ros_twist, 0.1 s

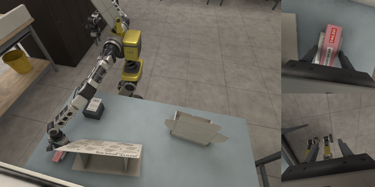R 314 -191 184, 0 1 -100, 0 -100 -1, 64. L 264 764 18, 3 29 -96, 99 -11 0, 70. Base. Camera -304 975 1008, 11 -60 -79, -99 -17 -1

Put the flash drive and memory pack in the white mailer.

right_twist: {linear: {x: 0.000, y: 0.000, z: 0.000}, angular: {x: 0.00, y: 0.00, z: 0.00}}
right_gripper: {position: 0.064}
left_twist: {linear: {x: 0.000, y: -0.028, z: 0.170}, angular: {x: 0.00, y: 0.00, z: 0.00}}
left_gripper: {position: 0.065}
cmd_vel: {linear: {x: 0.000, y: 0.000}, angular: {z: 0.00}}
